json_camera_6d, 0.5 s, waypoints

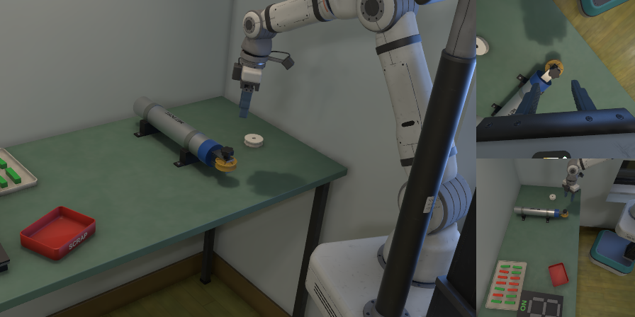R 14 -129 1637, -18 87 45, 0 46 -89, 52. Camera 900, 10 -87 -48
{"arm": {"position": [0.014, -0.129, 1.637], "rotation": [0.983, 0.164, 0.082, -0.003, 0.462, -0.887], "gripper": 0.052}}

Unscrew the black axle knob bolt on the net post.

{"arm": {"position": [-0.017, -0.140, 1.642], "rotation": [0.994, 0.076, 0.078, 0.032, 0.481, -0.876], "gripper": 0.052}}
